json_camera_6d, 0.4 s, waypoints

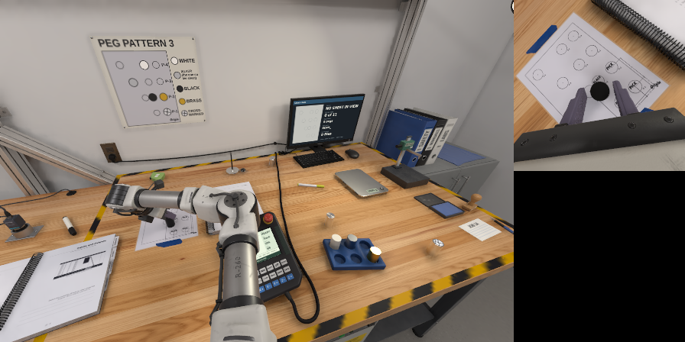R -347 169 767, 17 42 89, 95 17 -26, 45. Base. Head -18 32. Camera 1490, 0 -85 -53
{"arm": {"position": [-0.347, 0.169, 0.767], "rotation": [0.262, -0.892, 0.367, 0.949, 0.171, -0.264], "gripper": 0.045}, "base": [0.000, 0.000, 0.000], "head": [-0.313, 0.559]}

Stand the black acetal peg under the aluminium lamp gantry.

{"arm": {"position": [-0.347, 0.182, 0.775], "rotation": [0.265, -0.892, 0.366, 0.948, 0.172, -0.267], "gripper": 0.005}, "base": [0.000, 0.000, 0.000], "head": [-0.313, 0.559]}
